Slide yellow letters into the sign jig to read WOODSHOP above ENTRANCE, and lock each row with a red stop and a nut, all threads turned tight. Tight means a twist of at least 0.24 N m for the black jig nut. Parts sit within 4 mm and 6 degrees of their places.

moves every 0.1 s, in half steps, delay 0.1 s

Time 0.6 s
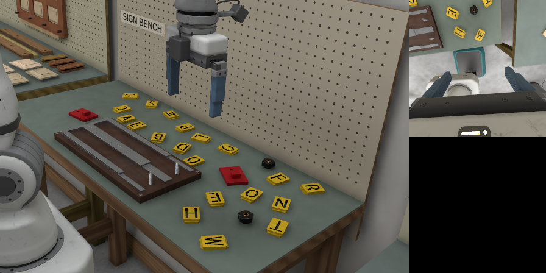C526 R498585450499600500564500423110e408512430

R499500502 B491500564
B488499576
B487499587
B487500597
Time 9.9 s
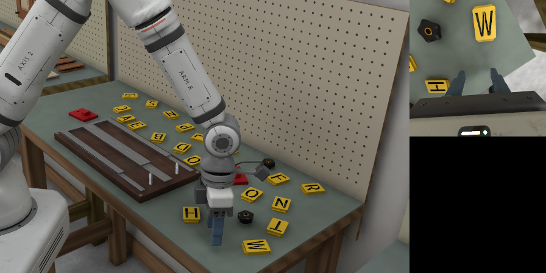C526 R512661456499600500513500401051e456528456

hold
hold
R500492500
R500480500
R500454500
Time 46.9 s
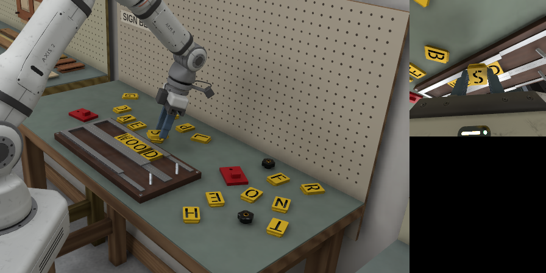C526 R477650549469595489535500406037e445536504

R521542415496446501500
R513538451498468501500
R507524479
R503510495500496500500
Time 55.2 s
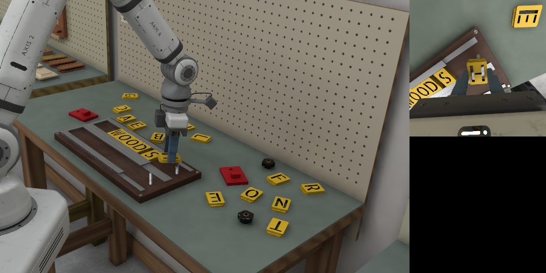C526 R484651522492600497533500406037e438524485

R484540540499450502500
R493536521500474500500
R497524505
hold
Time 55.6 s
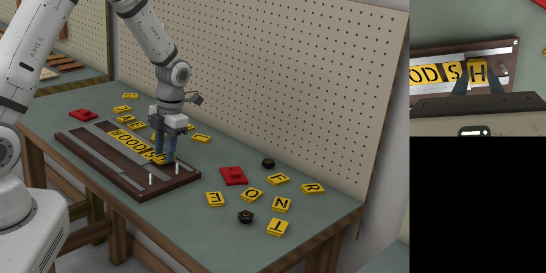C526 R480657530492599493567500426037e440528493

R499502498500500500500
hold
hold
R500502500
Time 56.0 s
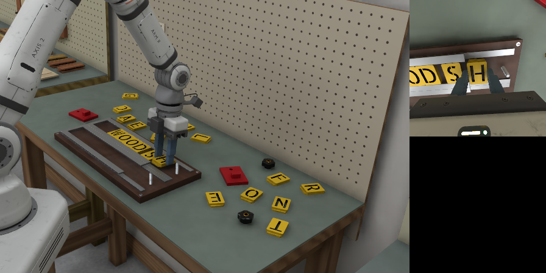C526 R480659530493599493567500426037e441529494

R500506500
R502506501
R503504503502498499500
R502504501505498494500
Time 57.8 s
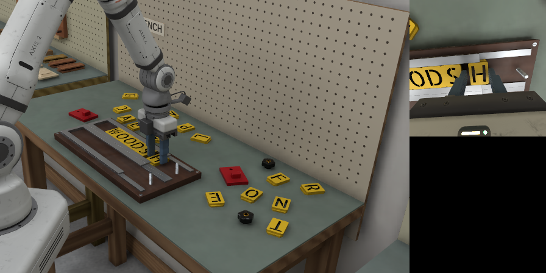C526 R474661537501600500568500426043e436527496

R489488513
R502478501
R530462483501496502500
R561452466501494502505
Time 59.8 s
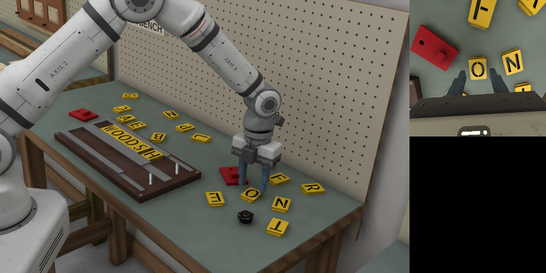C526 R537661505500600500582500443048e469543480

hold
R498504501
R498510501
R498520501
R500526500500500500493
R500524500
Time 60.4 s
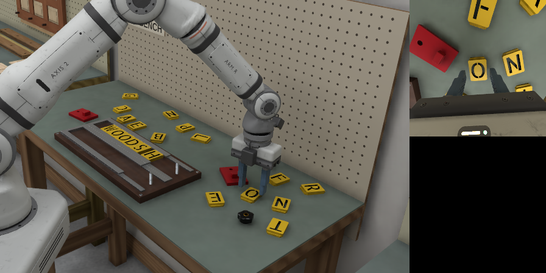C526 R537663505500600500582500443048e469544481

R500518500500500500483
hold
hold
hold
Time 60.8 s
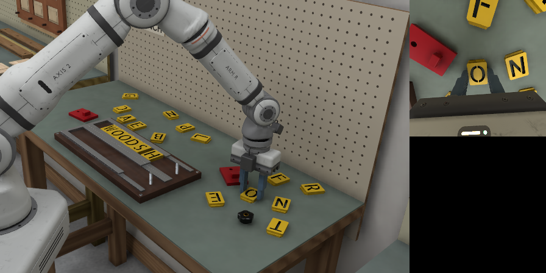C526 R537666505500600500582500443037e471546481

R498502501500500500492
R489494505500502500500
R472482512
R437454528499506502500
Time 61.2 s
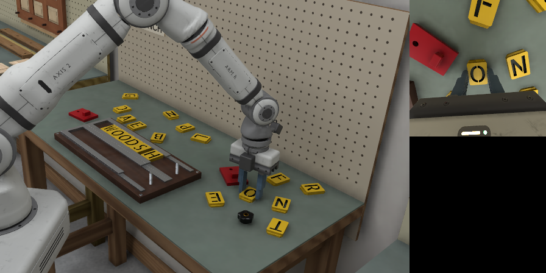C526 R535665505500600500582500443037e470545481

R405430544495512504500
R381428555495514506500
R371444558495514506500
R369468559495514506500
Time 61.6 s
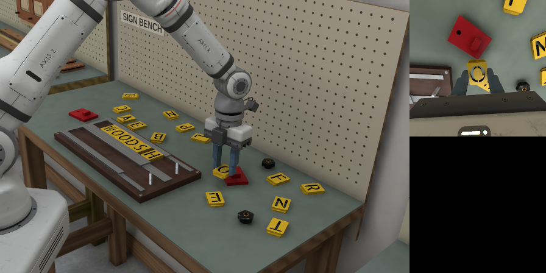C526 R516653514498600497578500437037e457534484

R369486559493514506500
R371502558496514507500
R382514553496514507500
R410528541497512505500
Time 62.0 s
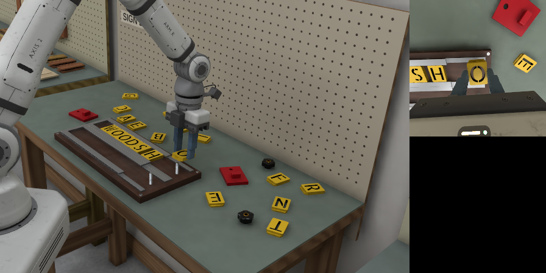C526 R490651526494600494571500430037e443527488

R443540527
R474540512
R492528502501502502500
R498514501
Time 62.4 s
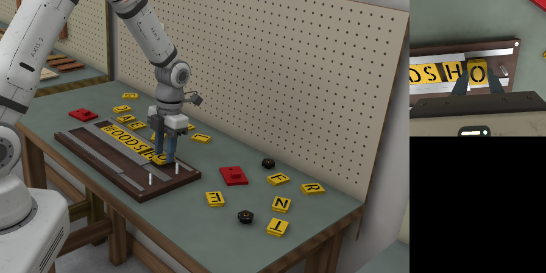C526 R480658530493599493568500427037e440528493

R500504500
hold
hold
hold
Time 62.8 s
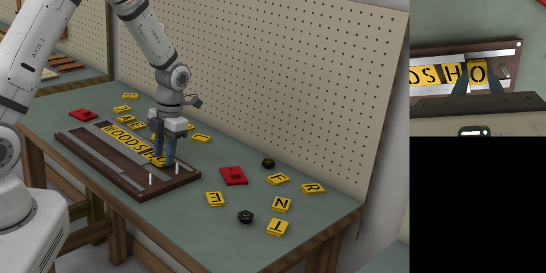C526 R480659530492599493568500426037e441529494

R500504500
R500506500
R502506501
R505504503501498498500
R503504503505498494500
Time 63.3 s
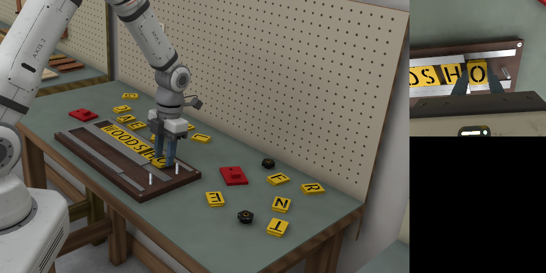C526 R480660530492599493568500426037e442529494

R501504502510500491500
R501504502511500488500
R500504500509500489510
R500502500505500494506
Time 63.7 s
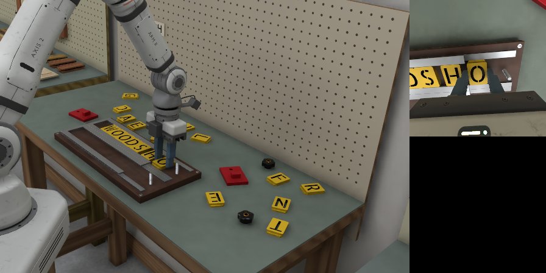C526 R480661530498600498568500427037e440528493

hold
R500500500500500500500
hold
hold
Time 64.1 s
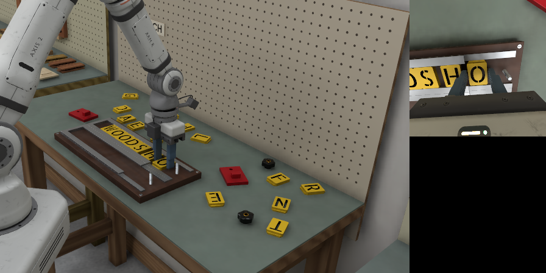C526 R480661531500600500568500427043e440528493

hold
R492500509
R481500520
R468500534
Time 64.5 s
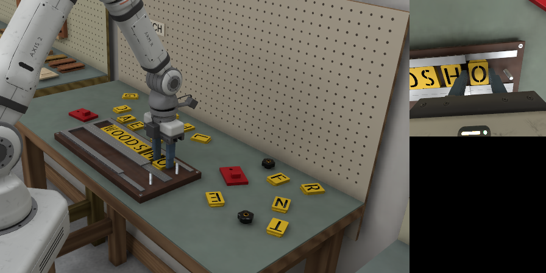C526 R479661531500600500568500427043e439527493

R462500540
R465500537
R475500528
R486500517
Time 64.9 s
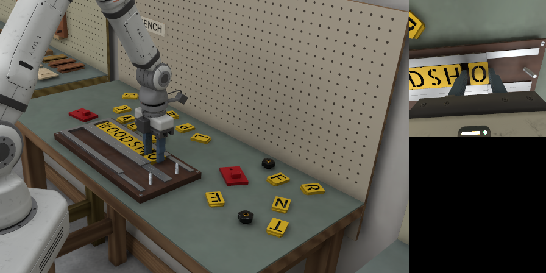C526 R473661539501600500568499427043e436528497

hold
hold
hold
hold
R500490500
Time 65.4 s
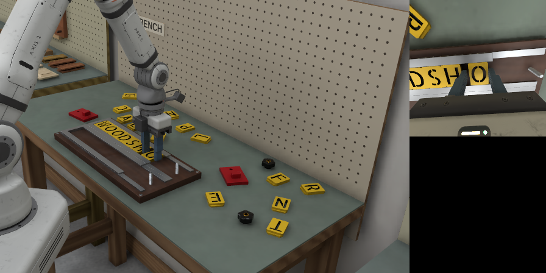C526 R471661540500600500568500427043e435528498

R503480503500494500500
R506472515498476501500
R511474530497454503505
R516482547495430504500
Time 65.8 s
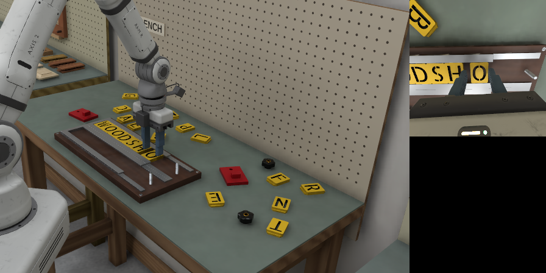C526 R472657542500600499575500434043e434527497

R520494557495414504500
R522500562492406502500
R524500562492404500500
R522500562493404498500
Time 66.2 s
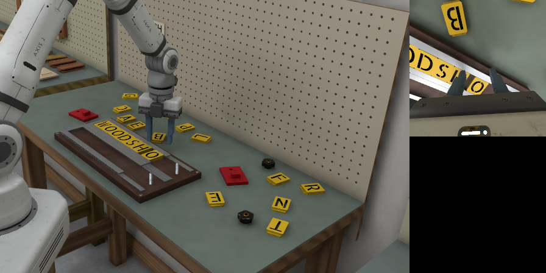C526 R476656553499600494599500488048e436531503

R522500560493404498500
R522500562493404498500
R522500562493406496500
R522500562494406493500
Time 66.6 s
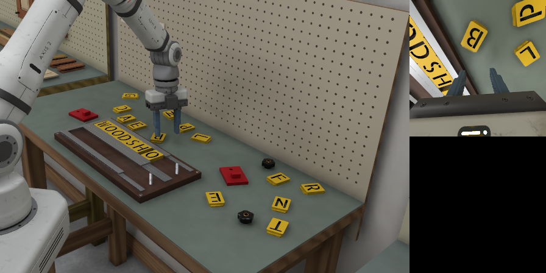C526 R481656566505599491586501552048e438537511

R522500562496404493500
R522498562498404492500
R522498562498404492500
R522498562498404492500
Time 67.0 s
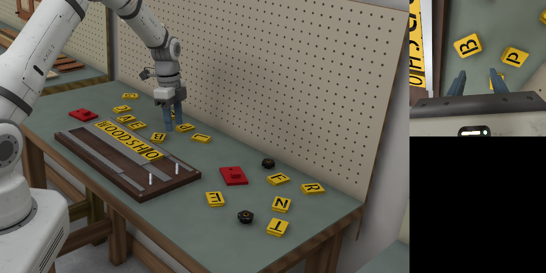C526 R485656578515599494536500593048e438542517

R524500562500404492500
R524500562502404491500
R521502558504408491500
R519510551504420493500
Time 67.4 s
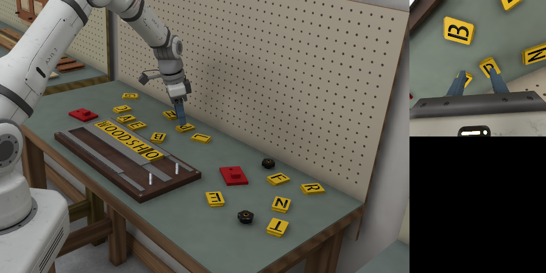C526 R490656591520598506470501595048e439546521

R516518541503436495500
R509520524501462498500
R503514512501484498500
R500508500502496499500
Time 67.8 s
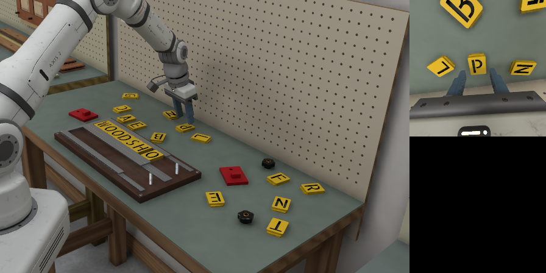C526 R492659598519597515437500578048e441550523

hold
hold
hold
R500504500
R500510500
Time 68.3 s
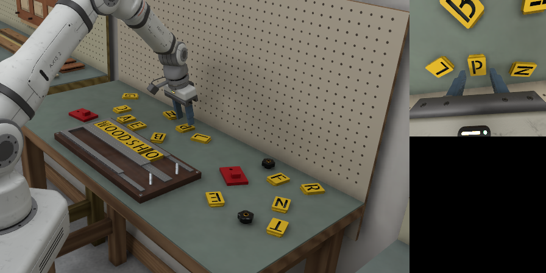C526 R492660598519597516436500577048e441550523

R500522500
R500528500500500500493
R499526498
R500516500500500500485
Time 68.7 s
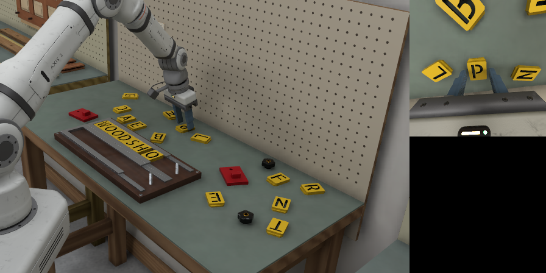C526 R492664598518597515436500577041e442552525

R500506500
hold
hold
R499504498500502500493
R498496492500510500500
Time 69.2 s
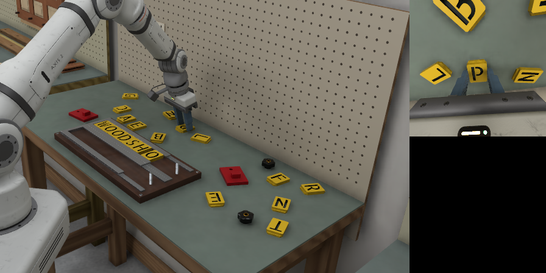C526 R492665598518597515436500577037e442553525

R497484482500522500500
R494454464501546498500
R490430445501572498500
R486426429501590498500
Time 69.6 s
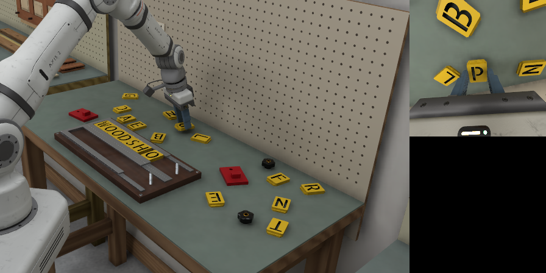C526 R492660593523597512455500589037e441550523

R484444423499598498500
R484468423498602499500
R486488423498602499500
R486498423498602499500
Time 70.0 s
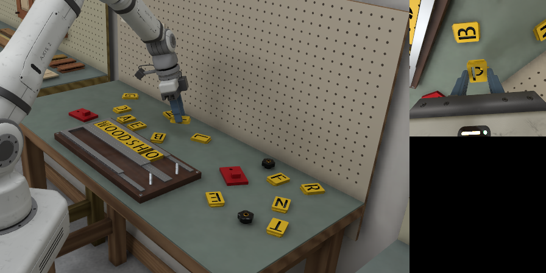C526 R489650578527596495521500598037e435540516

R486502423498600499500
R486500423498600499500
R486500423498600499500
R486500423496602499500
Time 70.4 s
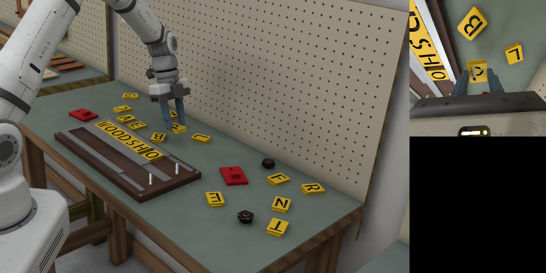C526 R486650563518596477579500562037e436538514

R486500423496602501500
R487500425496600501500
R486500423496600501500
R486504423496600501500
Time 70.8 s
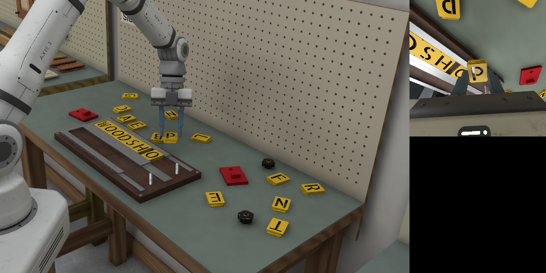C526 R483650547499595469600500496037e439536509

R487512425497598503500
R489528434497588503500
R491540446499572502500
R494538466498544501500
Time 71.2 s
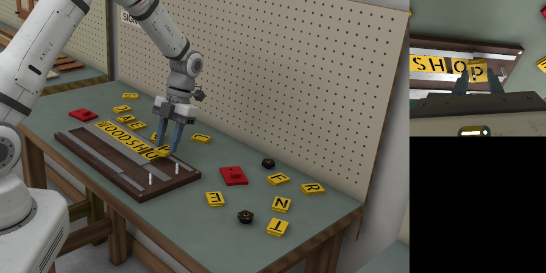C526 R481654533478594474577500436037e445534501

R497526484500520500500
R499512498
hold
R500500500
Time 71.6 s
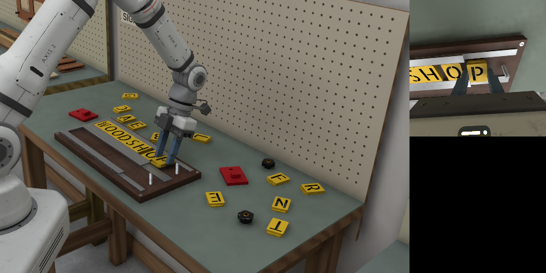C526 R480658530474594477567500426037e448536500

hold
hold
R500502500
R502504501
R503504503
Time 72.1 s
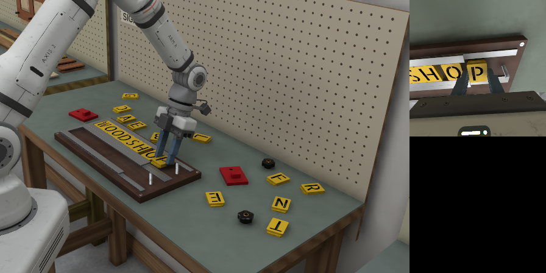C526 R480659530475594477567500426037e448536500

R505502503501498498500
R502502501505498494500
R500504500507500490500
R500504500509500489500
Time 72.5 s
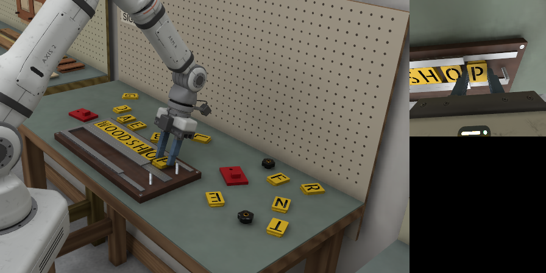C526 R480659530476595478568500427037e448536500

R500504500510500491510
R500502500507500494507
hold
hold
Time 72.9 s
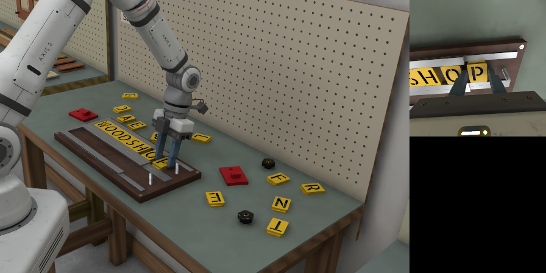C526 R480660530482597484568500427046e446533498

hold
hold
R499494498
R500490500
R500488500
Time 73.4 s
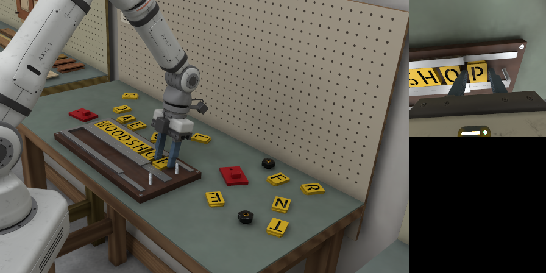C526 R480660530483597484568500427044e446533498

R500488500
R503492495
R507496490500500500460
R509500489500500500460
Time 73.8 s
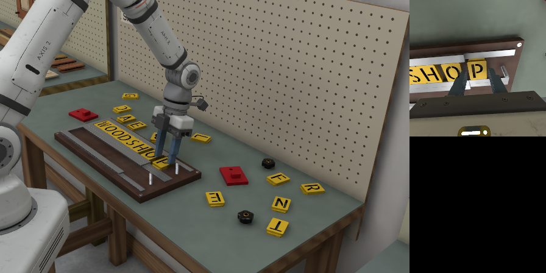C526 R480658530483597484568500427044e445532497

R509500489500500500460
R506500492500500500461
R505500494
R506500492
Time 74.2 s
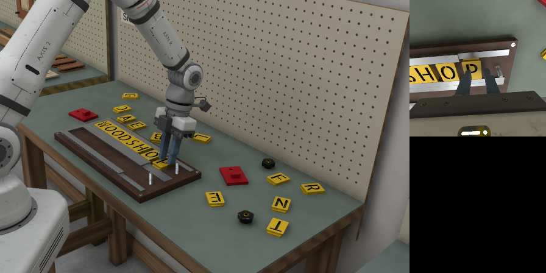C526 R482658528483597484568500427021e446532496

R513500486
R515500481
R515502481
R509510489
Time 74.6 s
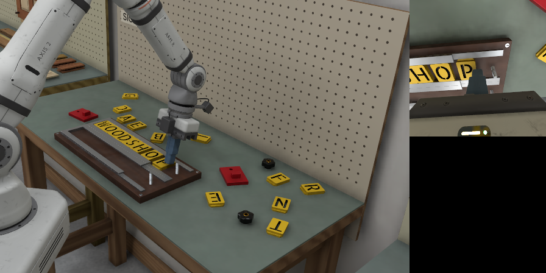C526 R484658526483597484568500427000e447532495

R505516496
R499514502
R495506506
R485502515
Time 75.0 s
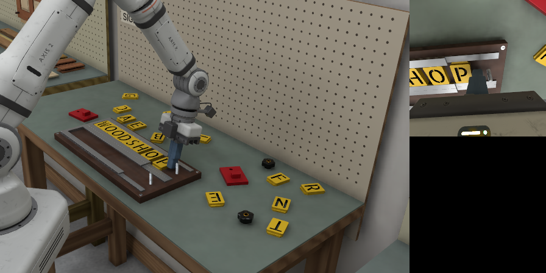C526 R486660524482597484568500427000e448533495

R479500523
R476500526
R478500523
R482500518
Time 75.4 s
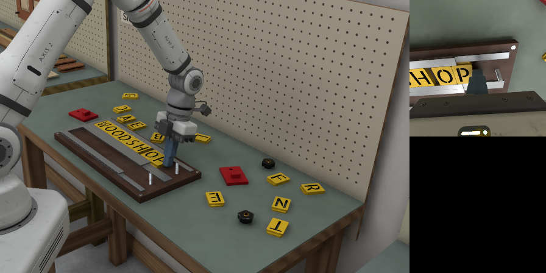C526 R482661528483597484568500427000e447533497

R489500512
hold
hold
hold
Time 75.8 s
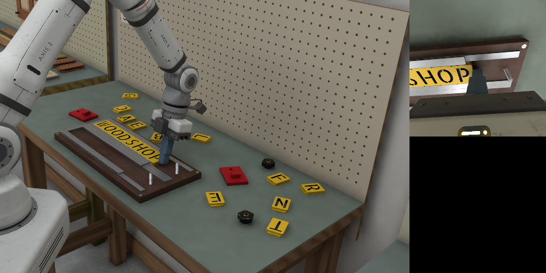C526 R480661531483597484568500427000e445533498

R501490502
R496476507
R487458533503500497500
R476448561505500494540
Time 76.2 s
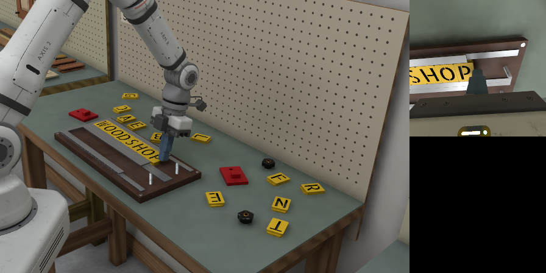C526 R479658532483597484568500427000e445532498

R465460593507502494540
R458480614508502491540
R452494624508502491540
R451498626510500491537
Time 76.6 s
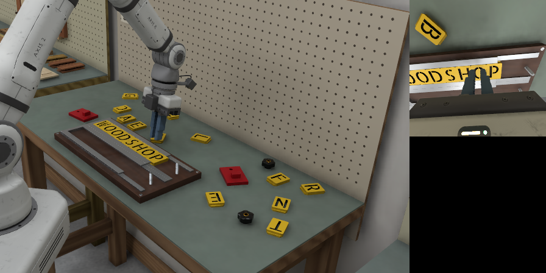C526 R472651551488599488567500426015e437531502

R451500625510500491500
R453502626510502491500
R453510626510502491500
R454520622510502491500
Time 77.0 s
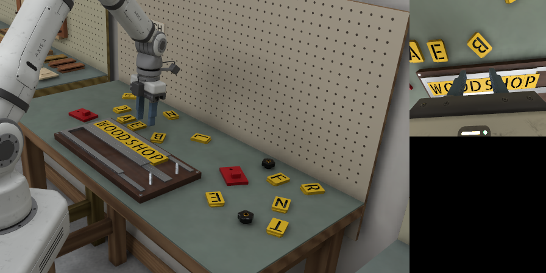C526 R462651576495600494567499426047e431535513

R460536605509500493500
R468544582507500494500
R483540549505500496500
R493524521
